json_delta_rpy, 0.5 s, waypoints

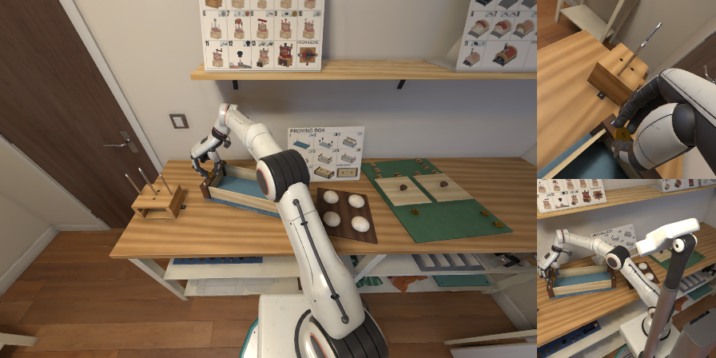R 648 433 1050, -1 -2 -100, -13 99 -2, 19, tips 22 44 177, 34 83 178, 8 85 177, -14 61 79, -32 60 72. Base. Head 0 44. Camera 25 159 1614, 72 0 -70, 0 -100 0

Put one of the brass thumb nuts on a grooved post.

{"arm": {"position": {"x": 6.2, "y": 46.5, "z": -16.1}, "rotation": {"roll": 0.7, "pitch": -0.2, "yaw": 6.1}, "grip": 0.03, "thumb": {"thumb_x": 1.7, "thumb_y": 17.9, "thumb_z": -5.1}, "index": {"index_x": -1.7, "index_y": -8.5, "index_z": -2.9}, "middle": {"middle_x": -0.4, "middle_y": -9.4, "middle_z": -4.3}, "ring": {"ring_x": -0.2, "ring_y": 0.6, "ring_z": -0.7}, "little": {"little_x": 0.5, "little_y": 0.0, "little_z": 0.0}}, "base": {"forward": 0.0, "left": 0.1, "turn_left": 0.0}}
